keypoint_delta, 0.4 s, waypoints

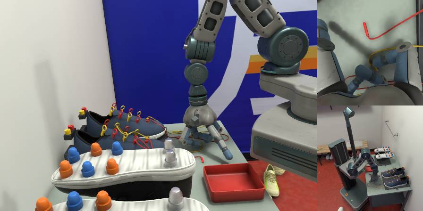R 122 437 734, 6 99 -11, -49 12 87, 84, tips 0 -126 136, 21 0 124, 0 -23 99, -21 0 125. Base. Camera 433, -2 34 94, 100 7 0

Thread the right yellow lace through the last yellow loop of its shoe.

R500510500t500500500i500500500m500499500r500500500 B500500500
